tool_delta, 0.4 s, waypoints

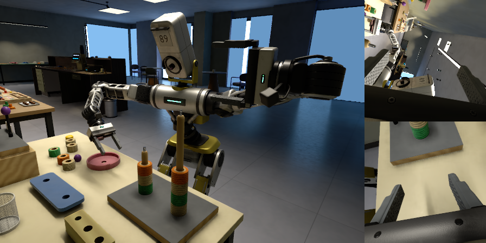R -305 398 912, 58 64 -51, -66 0 -75, 72. L 81 34 522, -86 -2 51, -5 -99 -13, 110. Base. Camera 533, 1 28 96, 100 -2 0

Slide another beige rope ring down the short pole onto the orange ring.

R391486395480499517500 L500500500 B500500500
